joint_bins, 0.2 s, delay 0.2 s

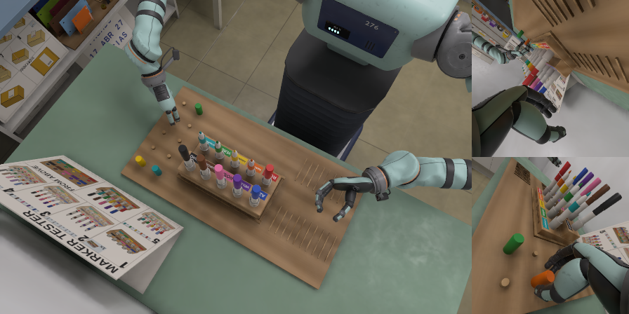R joints 27 80 -21 106 115 -64 -16, 475 -335 44, 0 0 -100, 59 80 0, 30, tips 13 18 104, 18 61 105, 3 61 105. L joints 41 75 -53 132 -31 -35 23, 519 168 148, 100 0 1, 0 100 7, 26, tips 13 -20 105, 18 -59 105, 4 -59 106. Torso joints 189. Base. Camera 747 77 922, -28 -20 -94, -54 84 -2

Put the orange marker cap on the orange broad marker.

128 128 128 128 128 128 128 91 128 130 128 128 126 128 128 125 128 128 128 128 128 128 128 128 84 128 128 128 128 128 128 128 128 128 128 128 128 128
